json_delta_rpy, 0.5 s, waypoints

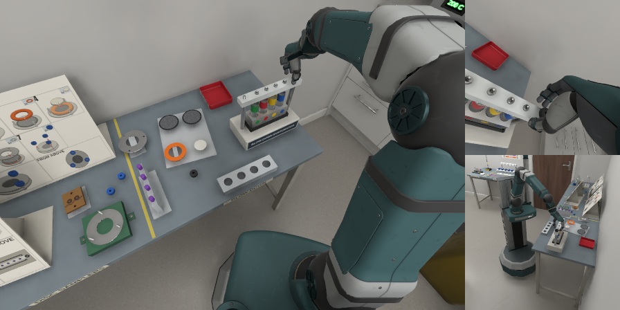R 622 148 1012, 6 -12 -99, 91 41 0, 35, tips 16 22 124, 24 72 126, 6 72 125. Base. Camera 7 190 1462, 51 13 -85, 25 -97 0

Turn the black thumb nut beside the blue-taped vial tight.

{"arm": {"position": {"x": 23.1, "y": -37.6, "z": 0.5}, "rotation": {"roll": 0.1, "pitch": 0.4, "yaw": -4.2}, "grip": 0.36, "thumb": {"thumb_x": -0.6, "thumb_y": 0.4, "thumb_z": 0.2}, "index": {"index_x": 0.4, "index_y": -0.2, "index_z": 0.4}, "middle": {"middle_x": -0.3, "middle_y": -3.2, "middle_z": 0.0}}}
